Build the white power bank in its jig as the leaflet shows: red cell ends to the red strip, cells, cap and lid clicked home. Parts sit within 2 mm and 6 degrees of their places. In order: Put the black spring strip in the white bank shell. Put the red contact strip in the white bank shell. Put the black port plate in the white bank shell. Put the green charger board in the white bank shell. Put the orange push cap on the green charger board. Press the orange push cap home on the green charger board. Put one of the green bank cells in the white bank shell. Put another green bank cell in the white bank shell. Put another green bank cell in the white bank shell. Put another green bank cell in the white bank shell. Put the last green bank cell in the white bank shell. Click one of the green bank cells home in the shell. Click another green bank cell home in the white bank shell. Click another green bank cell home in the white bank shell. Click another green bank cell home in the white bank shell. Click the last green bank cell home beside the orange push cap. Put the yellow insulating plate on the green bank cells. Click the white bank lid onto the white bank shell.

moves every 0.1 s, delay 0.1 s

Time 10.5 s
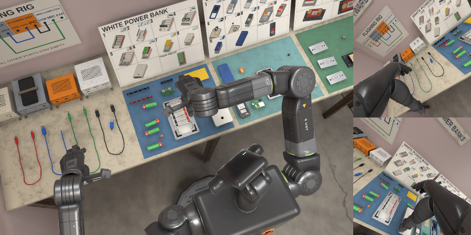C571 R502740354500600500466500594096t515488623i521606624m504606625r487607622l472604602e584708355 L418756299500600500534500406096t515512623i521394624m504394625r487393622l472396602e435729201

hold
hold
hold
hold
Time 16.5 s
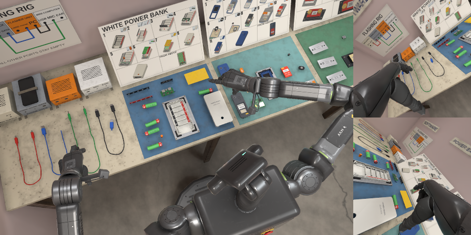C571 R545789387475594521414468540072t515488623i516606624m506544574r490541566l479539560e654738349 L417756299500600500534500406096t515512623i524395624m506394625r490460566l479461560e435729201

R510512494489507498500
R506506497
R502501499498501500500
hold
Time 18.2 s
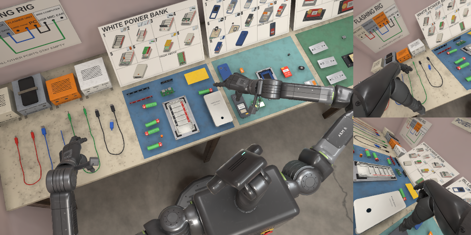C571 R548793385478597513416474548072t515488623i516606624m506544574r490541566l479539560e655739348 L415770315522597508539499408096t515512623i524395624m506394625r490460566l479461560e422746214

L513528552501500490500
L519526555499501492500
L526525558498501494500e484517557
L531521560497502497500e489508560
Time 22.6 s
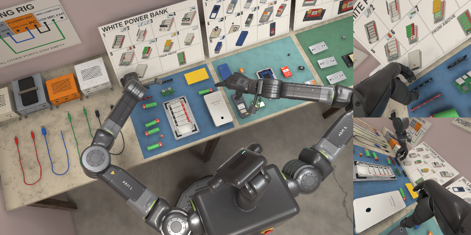C571 R548793385477597513416474548061t515496625i515598626m506544574r490540566l479539560e655739348 L450807396500600500534500406026t515474624i523434625m506432625r490460566l478461559e429746300

L500499499t500501500i500498500m501499500r500500501l501500500
R500498498
Lm500499501
hold
hold
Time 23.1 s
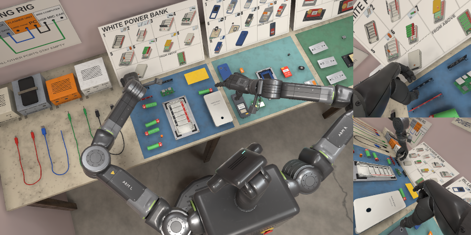C571 R548793385477597513416474548060t515496625i515598626m506544574r490540566l479539560e655739348 L450807396500600500534500406028t515475624i523432625m506432626r490460567l479461559e429746300

L500501499t500499501i500501501m500503500
L500504499t500496501i500503501m500506500
L500510499t500496500i500504500
L500513500m500501500
L500512499t500491498i500505499m500504499r500500499
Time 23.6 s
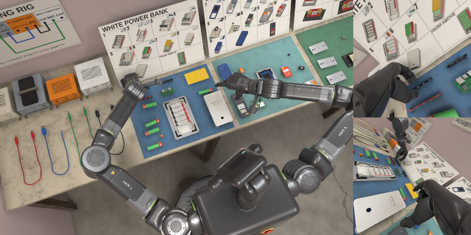C571 R548793385477597513416474548060t515496625i515598626m506544574r490540566l479539560e655739348 L450810396500600500534500406020t515471625i523435625m506437626r490460567l479461559e430748300

L500507499t500499500i500502500m500501500
L500502499t500495499i500502500m500504499
L500500499t501488496i499506498m500507497r500500497l500500498
Lt500499500i500501500m500501500r499500500l500501500
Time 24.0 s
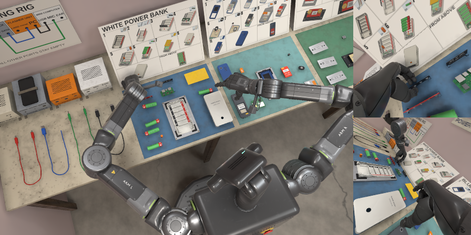C571 R548793385478597513416474548060t515496625i515598626m506544574r490540566l479539560e655739348 L450813396500600500534500406009t515464623i523439625m506441624r490460565l479461559e430749301

Lt500504502m500497501r500500501l500500501
Lt499508503
hold
Lt500497500i500503500m500504500
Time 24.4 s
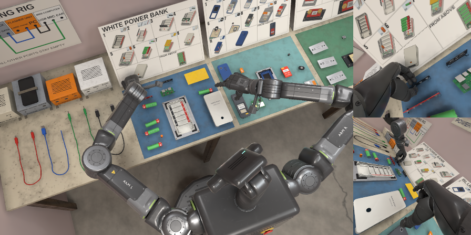C571 R548793385477597513416474548060t515496625i515598626m506544574r490540566l479539560e655739348 L450813396500600500534500406014t515467625i523439625m506438625r490460566l479461560e430749301

Lt500494500i500504500
Lt500494500i500504500m500505500
Lt500495500i500504500m500505500
Lt500495500i500504500m500505500
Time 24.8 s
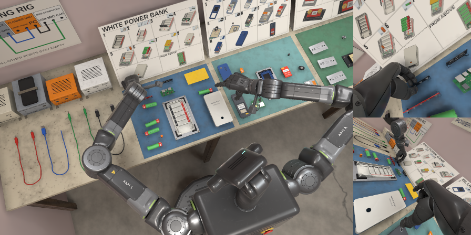C571 R548793385477597513416474548060t515496625i515598626m506544574r490540566l479539560e655739348 L450813396500600500534500406003t515462625i523443625m506444625r490460566l479461560e430749301

Lt500495500i500505500m500505500
Lt500499500i500505500m500500499
Lt500495498i500501499m500502499
Lt501490496i499501498m500503498r500500498l500500499
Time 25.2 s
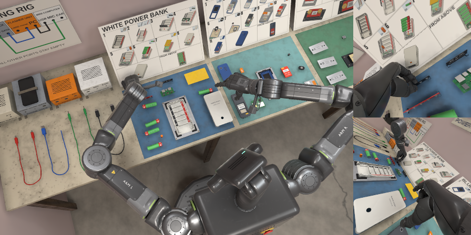C571 R548793385477597513416474548060t515496625i515598626m506544574r490540566l479539560e655739348 L450813396500600500534500406000t515461625i524447626m506446625r490460566l479461560e430749301

Lt501486495i499503498m500505498r500500497l500500497
Lm500506497l501500497
L500496499i499505499r500500497
L500492499i499505498m499506497r500500497l501499498
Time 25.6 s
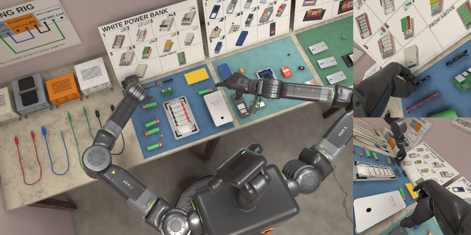C571 R548793385477597513416474548060t515496625i515598626m506544574r490540566l479539560e655739348 L450813396500600500534500406000t515459624i524446625m507446625r490460563l479461557e430749301

L501485499l500500498
L502480498500498500500r500500497l500500498
L505478495500493500500t502489496r500500497l500500498
L510480491499488499500e504486502
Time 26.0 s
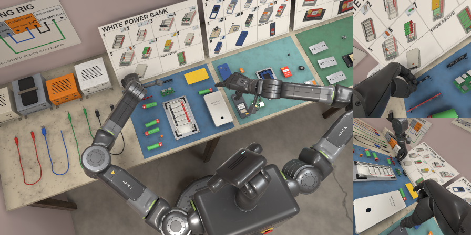C571 R548793385478597513416474548060t515496625i515598626m506544574r490540566l479539560e655739348 L451807396500600500536500407000t515458624i524446625m506446625r490460560l479460555e430746300

L517486486499481499500r500499497l500499498e508485507
L522493482498475499500
L526498479498470499500
L528499477498468499500r499499499l500499499
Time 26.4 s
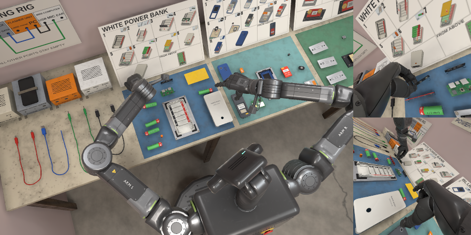C571 R548793385478597513416474548060t515496625i515598626m506544574r490540566l479539560e655739348 L458803390502600499561498421000t515458624i524446625m506446625r490459557l479459552e433741304

L529499476498466499500
L528499476498466498500e522495521
L529499476498466498500r500498499l500500499
L529499475498466498500
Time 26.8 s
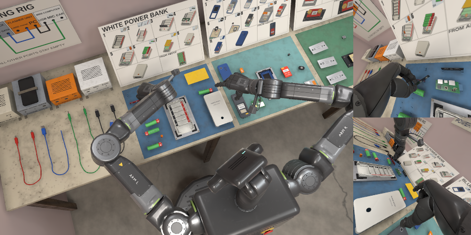C571 R549793385478597513416474548060t515496625i515598626m506544574r490540566l479539560e655739348 L470803381505600498590495457000t515458624i524446625m506446625r490458557l478458552e441739311

L529500475499466498500e522500518
L528500475499466497500e524490516
L527500477499468497500e523483512
L524502479499471498500e523484511
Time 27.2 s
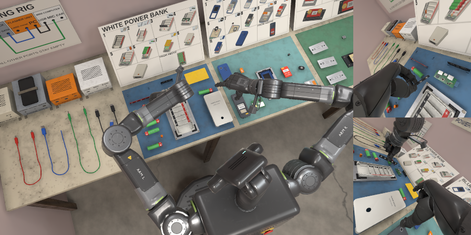C571 R549793385477597513416474548060t515496625i515598626m506544574r490540566l479539560e655739348 L481803372509600501600491502000t515458624i524446625m506446625r490457556l478459551e450736317

L519504482499477498500e519486508
L514505487499483498500e516488506
L508503492500490499500e511490503
L503501496500495499500e506493501
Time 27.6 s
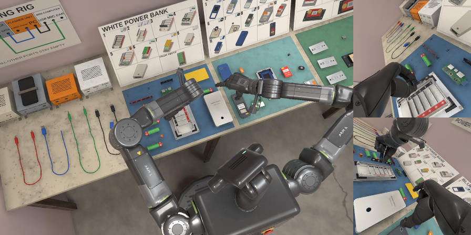C571 R549793385477597513416474548060t515496625i515598626m506544574r490540566l479539560e655739348 L489805365510599504594490533000t515458624i524446625m506446625r490457556l478459551e456731320

Le502497500
hold
hold
hold
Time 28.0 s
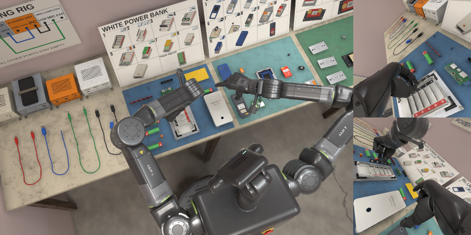C571 R549793385477597513416474548060t515496625i515598626m506544574r490540566l479539560e655738348 L489805365511599504593489534000t515458624i524446625m506446625r490457556l478459551e457730320

Lm499507496l501501502
hold
Lm500507497
Lm500506497l501501501
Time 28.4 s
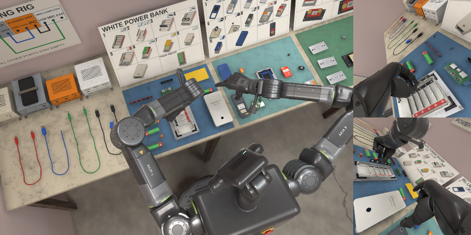C571 R549793385477597513416474548060t515496625i515598626m506544574r490540566l479539560e655738348 L489805365511599504593489534000t515458624i524446625m506447625r490457556l478460552e457730320

hold
hold
hold
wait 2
L500499498501501500500
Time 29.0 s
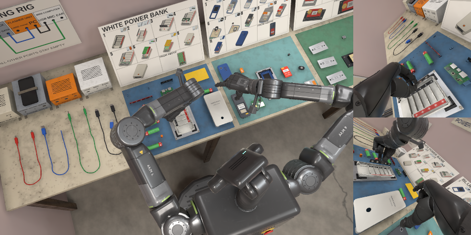C571 R549793385477597513416474548060t515496625i515598626m506544574r490540566l479539560e655738348 L489805365511599504593489534000t515458624i524446625m506447625r490457556l479460553e457730320

L500499498502503500500
L500500498502504499500
L500502498502505499500
L500505498502503499500
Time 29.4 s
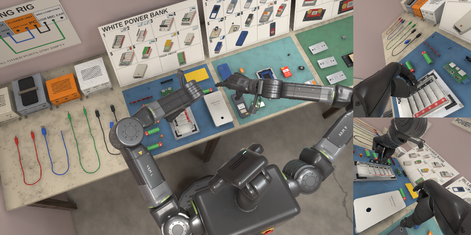C571 R549793385477597513416474548060t515496625i515598626m506544574r490540566l479539560e655738348 L490805365512599505595487529000t515458624i524446625m506447625r490457556l479460553e455730319

L499507498
L499507499
L499504499
hold
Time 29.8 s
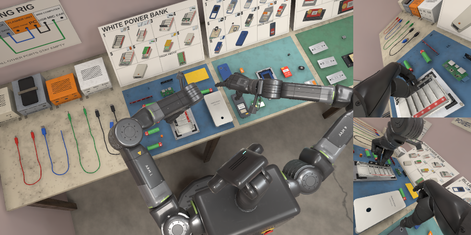C571 R549793385477597513416474548060t515496625i515598626m506544574r490540566l479539560e655738348 L490808365512599506595487528000t515459624i524446625m506447625r490457556l479460553e455731319

hold
L500500499t501492497i499504499m500504498l500501501
Lt500497499i500501499m500501499l500500501
Lt500501500i500499500m500499500l500499500
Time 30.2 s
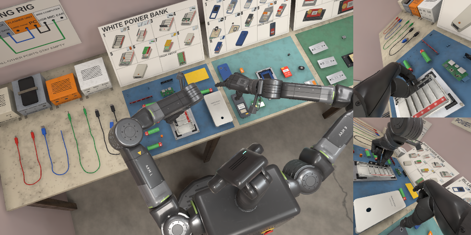C571 R549793385477597513416474548060t515496625i515598626m506544574r490540566l479539560e655738348 L490809365512599506595487528000t515459624i524446625m506447624r490457556l478461553e455731319

L499498499t500501500m500499500l500499500
L499495499t500502500i500498500m500498500
L499491499500501500500t500502500i500497500m500498500
L498488499500502500500t500507500i500494500m500494500r500501501
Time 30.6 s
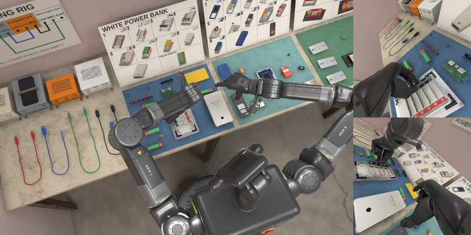C571 R549793385477597513416474548060t515496625i515598626m506544574r490540566l479539560e655738348 L490807365512599506595487527002t515461624i524443625m506445625r490457556l478460553e455731319

L496487501500505500500t500512500i500489500m500489500r500500503l500500502
L491491504500511501500t500512500i500490501m500489501r500501504l500500503
L486496507500517502500r500503505l501500503
L480499511499524502500i500498500r500502506l501500503
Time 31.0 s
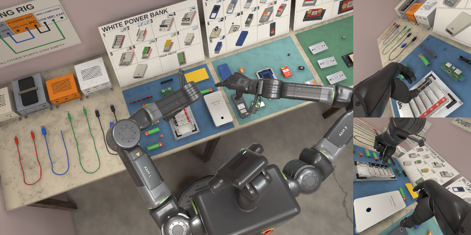C571 R549793385477597513416474548060t515496625i515598626m506544574r490540566l479539560e655738348 L486804367511599504598488514025t515473624i524432626m506433625r490458560l478460556e453729317

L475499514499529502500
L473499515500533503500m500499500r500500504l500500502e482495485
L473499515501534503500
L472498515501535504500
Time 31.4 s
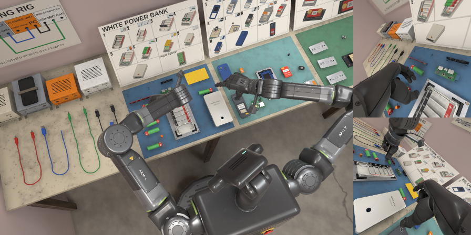C571 R548793385477597513416474548060t515496625i515598626m506544574r490540566l479539560e655739348 L476804373508600499595492471027t515475624i524432625m506432626r490460566l478460558e445728311

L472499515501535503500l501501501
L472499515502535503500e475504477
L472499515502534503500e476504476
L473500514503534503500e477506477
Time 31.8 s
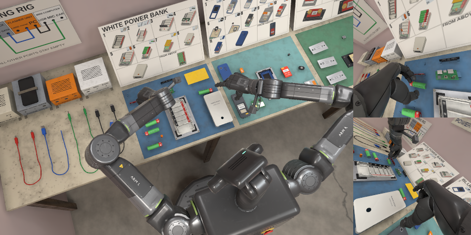C571 R548793385477597513416474548060t515496625i515598626m506544574r490540566l479539560e655739348 L465804379503600497571496429028t515475624i524432625m506432626r490460566l479461559e436729302

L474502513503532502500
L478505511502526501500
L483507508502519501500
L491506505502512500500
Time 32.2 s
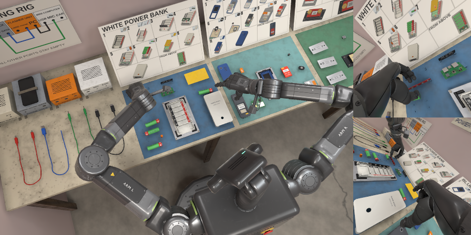C571 R548793385477597513416474548060t515496625i515598626m506544574r490540566l479539560e655739348 L456806384499600499540499408028t515475624i524432625m506432626r490460566l479461559e429733295

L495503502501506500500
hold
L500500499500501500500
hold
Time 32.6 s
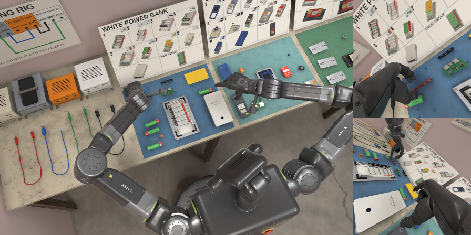C571 R548793385477597513416474548060t515496625i515598626m506544574r490540566l479539560e655739348 L454807385499600500534500406028t515475624i524432625m506432626r490460566l479461559e428735294

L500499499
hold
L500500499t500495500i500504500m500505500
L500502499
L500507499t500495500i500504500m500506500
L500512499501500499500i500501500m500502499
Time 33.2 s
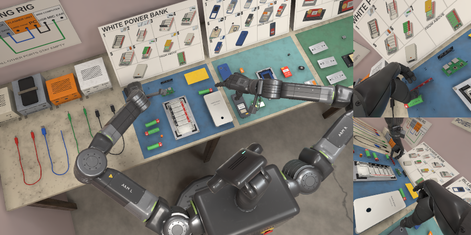C571 R548793385477597513416474548060t515496625i515598626m506544574r490540566l479539560e655739348 L454808385499600500534500406020t515471624i524436625m506436626r490460566l479461559e428735295

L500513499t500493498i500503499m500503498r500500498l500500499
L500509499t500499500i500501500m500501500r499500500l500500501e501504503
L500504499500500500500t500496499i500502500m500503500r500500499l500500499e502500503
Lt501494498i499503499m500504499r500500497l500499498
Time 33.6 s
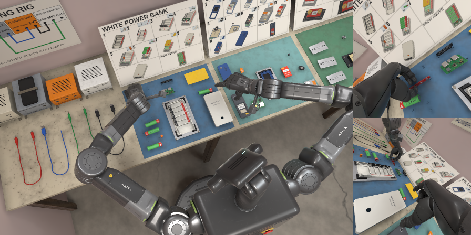C571 R548793385478597513416474548060t515496625i515598626m506544574r490540566l479539560e655738348 L454813385500600501534500406013t515467624i524438625m506439625r490460565l479461559e428737295

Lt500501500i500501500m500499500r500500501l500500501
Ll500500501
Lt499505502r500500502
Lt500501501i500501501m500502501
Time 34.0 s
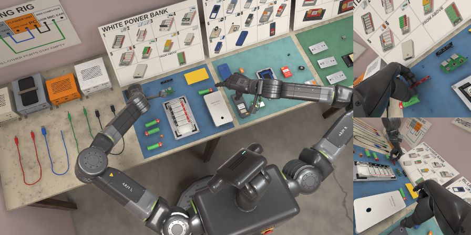C571 R548793385478597513416474548060t515496625i515598626m506544574r490540566l479539560e655739348 L455813385500600500534500406012t515466624i524439625m506439625r490460566l478461559e428737295

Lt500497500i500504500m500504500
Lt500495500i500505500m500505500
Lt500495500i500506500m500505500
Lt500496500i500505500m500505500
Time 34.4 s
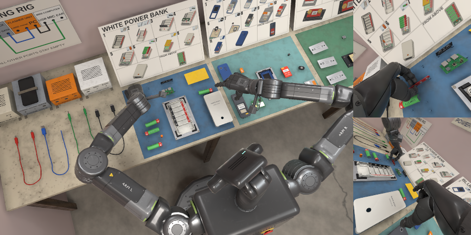C571 R548793385478597513416474548060t515496625i515598626m506544574r490540566l479539560e655739348 L455813385500600500534500406006t515464624i524443625m506443625r490460566l478461559e428737295

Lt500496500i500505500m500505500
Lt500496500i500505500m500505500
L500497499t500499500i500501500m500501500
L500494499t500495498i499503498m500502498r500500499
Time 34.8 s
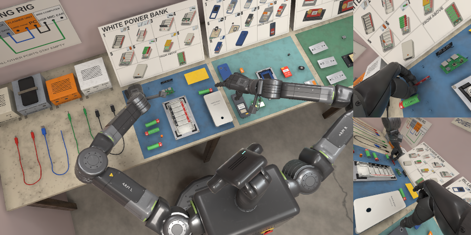C571 R548793385477597513416474548060t515496625i515598626m506544574r490540566l479539560e655739348 L454813385500600500534500406000t515461625i524447626m507447626r490460566l478461559e428737295

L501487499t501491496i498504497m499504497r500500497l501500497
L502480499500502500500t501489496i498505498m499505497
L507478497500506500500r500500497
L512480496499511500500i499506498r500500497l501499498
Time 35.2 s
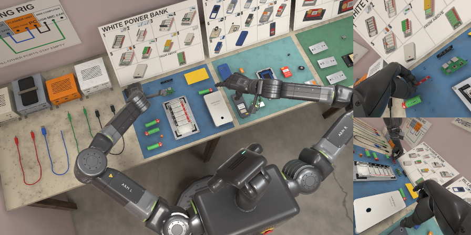C571 R548793385477597513416474548060t515496625i515598626m506544574r490540566l479539560e655739348 L455807385500600500532500405000t515460624i523447625m506447625r490460563l479461557e428735294

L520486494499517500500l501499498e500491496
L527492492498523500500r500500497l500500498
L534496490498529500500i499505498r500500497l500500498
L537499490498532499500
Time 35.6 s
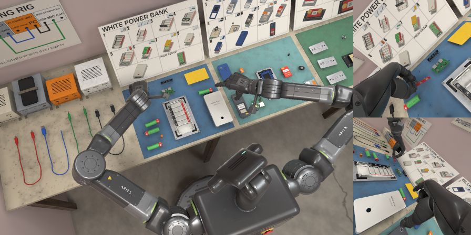C571 R548793385477597513416474548060t515496625i515598626m506544574r490540566l479539560e655739348 L464803383500600498506498400000t515460624i524448625m506447625r490460560l479460554e428733293

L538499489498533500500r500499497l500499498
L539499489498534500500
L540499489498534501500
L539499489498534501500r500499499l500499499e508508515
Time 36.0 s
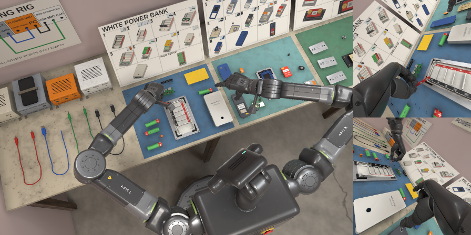C571 R548793385478597513416474548060t515496625i515598626m506544574r490540566l479539560e655739348 L480803379498600496461495408000t515460624i524448625m506447625r490459557l478459552e429736296

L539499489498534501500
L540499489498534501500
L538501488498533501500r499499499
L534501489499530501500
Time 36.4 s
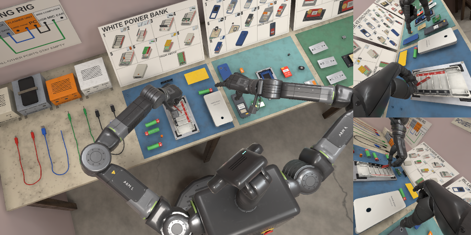C571 R548793385478597513416474548060t515496625i515598626m506544574r490540566l479539560e655738348 L495803374494600495424492436000t515460624i524448625m506447625r490458557l478458551e433740303

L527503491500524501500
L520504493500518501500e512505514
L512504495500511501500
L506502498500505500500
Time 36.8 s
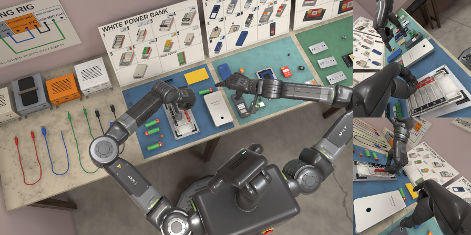C571 R549793385477597513416474548060t515496625i515598626m506544574r490540566l479539560e655739348 L506805371490599497407490464000t515460624i524448625m506447625r490458556l478458551e438743309

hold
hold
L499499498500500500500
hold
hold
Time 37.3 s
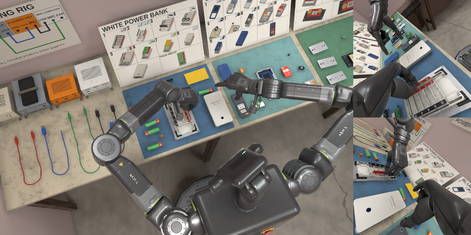C571 R549793385477597513416474548060t515496625i515598626m506544574r490540566l479539560e655739348 L507805371490599497407490466000t515460624i524448625m506447625r490458556l478458551e438743309

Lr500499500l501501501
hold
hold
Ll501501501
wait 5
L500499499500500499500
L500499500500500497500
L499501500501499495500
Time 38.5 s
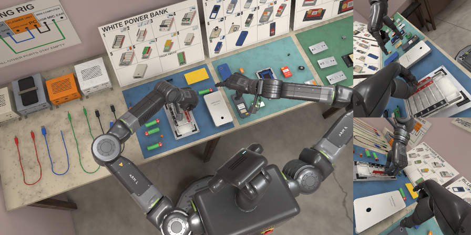C571 R549793385477597513416474548060t515496625i515598626m506544574r490540566l479539560e655739348 L507805371492600496407491465000t515460624i524448625m506447625r490457556l479460552e438744309

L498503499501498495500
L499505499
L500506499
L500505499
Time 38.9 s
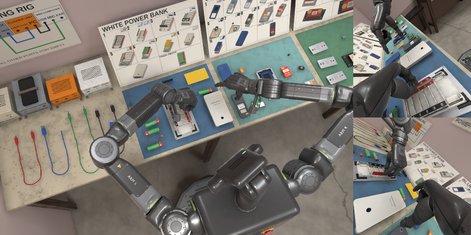C571 R548793385477597513416474548060t515496625i515598626m506544574r490540566l479539560e655739348 L507807372496600497407496464000t515460624i524448625m506447625r490457556l479460552e436747308

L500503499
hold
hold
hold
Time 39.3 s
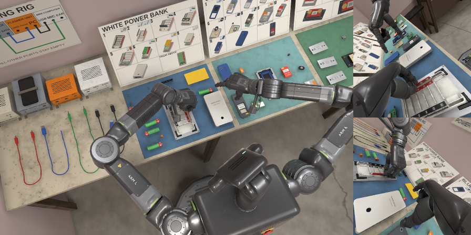C571 R549793385477597513416474548060t515496625i515598626m506544574r490540566l479539560e655739348 L507808372496600497407496464000t515460624i524448625m506447625r490457556l479460552e436747308

L500500499t501495499i499502499m500502499l500501501
Lt500501500i500501500m500501500l500500501
Li500499500m500499500l500499500
L499498499t500501500i500498500m500498500l500499500
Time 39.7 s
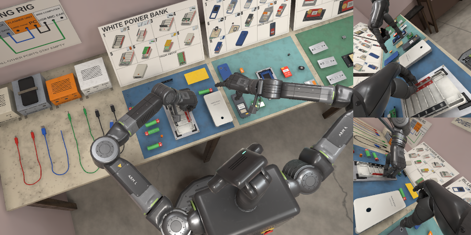C571 R549793385477597513416474548060t515496625i515598626m506544574r490540566l479539560e655739348 L507809372496600497407496464000t515462624i524447626m506447625r490457556l478460553e436747308

L499495498t500502500i500497500m500497500
L499491499t500503500i500497500m500497500
L499488500500498499500t500509500i500490500m500491500r500502503l500500502
L497487503500495499500t500512500i500487500m500488500r500501503
